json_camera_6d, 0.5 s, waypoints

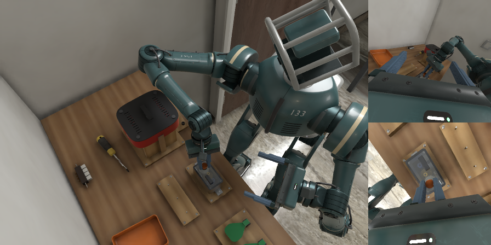R 74 154 1080, 11 76 64, -97 22 -10, 19. L 200 146 834, -90 -31 31, 40 -86 31, 110. Base. Camera 1090, -4 -52 -85
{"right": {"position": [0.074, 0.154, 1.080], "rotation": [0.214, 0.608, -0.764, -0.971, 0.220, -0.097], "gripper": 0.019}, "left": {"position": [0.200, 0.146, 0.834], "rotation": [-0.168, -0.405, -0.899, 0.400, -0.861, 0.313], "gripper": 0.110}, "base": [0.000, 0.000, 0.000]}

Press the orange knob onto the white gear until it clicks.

{"right": {"position": [0.074, 0.162, 1.093], "rotation": [0.211, 0.616, -0.759, -0.971, 0.224, -0.088], "gripper": 0.000}, "left": {"position": [0.199, 0.147, 0.834], "rotation": [-0.169, -0.404, -0.899, 0.400, -0.862, 0.312], "gripper": 0.110}, "base": [0.000, 0.000, 0.000]}
